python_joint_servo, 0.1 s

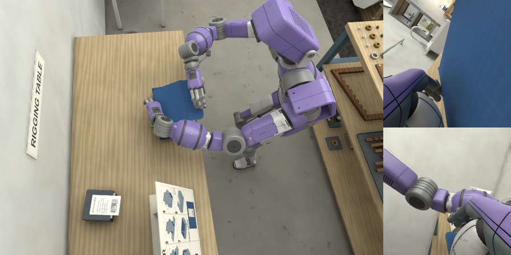R joints 72 38 -43 108 108 -62 -24, 421 14 1018, -27 52 -81, 25 85 47, 96, tips 15 -12 123, 21 105 124, 4 106 125, -12 107 121. L joints 87 13 -42 53 84 -66 -78, 659 5 910, 30 -21 -93, 2 98 -21, 93, tips 15 8 124, 21 -101 126, 4 -101 125, -13 -102 121. Torso joints 424. Base. Camera 645 591 2108, -12 -38 -92, -98 17 6
right.servo_j([1.264, 0.655, -0.747, 1.885, 1.880, -1.087, -0.417])
right.gripper.move(0.096)
right.move_thumb(0.015, -0.012, 0.123)
right.move_index(0.021, 0.105, 0.124)
right.move_middle(0.004, 0.106, 0.125)
right.move_ring(-0.012, 0.107, 0.121)
left.servo_j([1.510, 0.225, -0.735, 0.921, 1.459, -1.159, -1.369])
left.gripper.move(0.093)
left.move_thumb(0.015, 0.008, 0.124)
left.move_index(0.021, -0.101, 0.126)
left.move_middle(0.004, -0.101, 0.125)
left.move_ring(-0.013, -0.102, 0.121)
torso.move(0.424)
base.move(0.000, 0.000, 0.000)

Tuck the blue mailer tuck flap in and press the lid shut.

right.servo_j([1.317, 0.624, -0.762, 1.837, 1.863, -1.116, -0.404])
right.move_index(0.021, 0.106, 0.124)
right.move_middle(0.004, 0.107, 0.125)
left.servo_j([1.509, 0.225, -0.735, 0.922, 1.459, -1.159, -1.370])
left.gripper.move(0.094)
left.move_thumb(0.016, 0.008, 0.124)
left.move_index(0.021, -0.101, 0.125)
left.move_middle(0.004, -0.100, 0.126)
